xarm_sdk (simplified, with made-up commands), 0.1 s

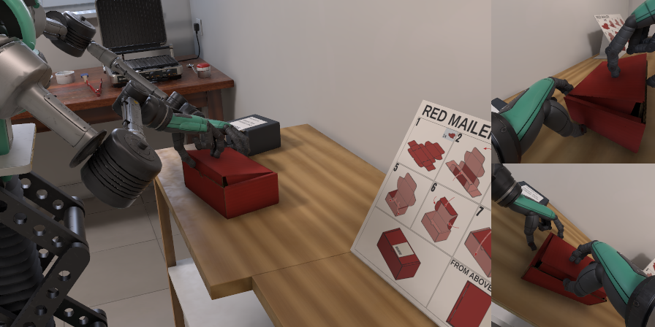R 412 50 96, 22 4 -97, 97 13 23, 42, tips 16 22 123, 23 77 125, 7 80 125, -10 42 61, -21 40 55. L 493 143 41, 7 -57 -82, -82 43 -37, 71, tips 15 -3 124, 25 -88 125, 6 -90 125, -9 -41 66, -21 -39 59. Base. Camera 178 -1133 543, 25 90 -36, 95 -30 -8
right.set_servo_cartesian([411.9, 50.2, 95.6, 167.0, -0.5, 97.9])
right.set_gripper_position(368)
right.move_thumb(16.2, 21.8, 123.4)
right.move_index(23.3, 77.0, 125.2)
right.move_middle(6.5, 79.6, 124.9)
right.move_ring(-9.9, 41.7, 60.7)
right.move_little(-21.4, 39.8, 55.1)
left.set_servo_cartesian([493.2, 143.2, 41.1, -155.5, -26.1, -128.7])
left.set_gripper_position(631)
left.move_thumb(15.0, -3.0, 124.1)
left.move_index(24.7, -88.2, 125.4)
left.move_middle(6.3, -90.5, 125.0)
left.move_ring(-9.5, -40.6, 65.8)
left.move_little(-21.0, -39.4, 59.5)
base.move(0.0, 0.0, 0.0)

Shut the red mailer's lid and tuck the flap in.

right.set_servo_cartesian([405.0, 49.7, 85.6, 175.3, -0.4, 97.9])
right.set_gripper_position(305)
right.move_thumb(15.2, 24.8, 123.4)
right.move_index(23.3, 73.1, 125.2)
right.move_middle(6.5, 72.4, 124.8)
right.move_ring(-10.0, 41.8, 60.8)
right.move_little(-20.7, 39.4, 54.4)
left.set_servo_cartesian([493.4, 143.5, 41.7, -155.5, -26.1, -128.8])
left.set_gripper_position(634)
left.move_index(23.7, -89.8, 125.4)
left.move_middle(6.3, -90.7, 125.0)
left.move_ring(-9.5, -40.6, 66.0)
left.move_little(-20.8, -39.4, 59.5)
base.move(-0.2, 0.1, 0.0)
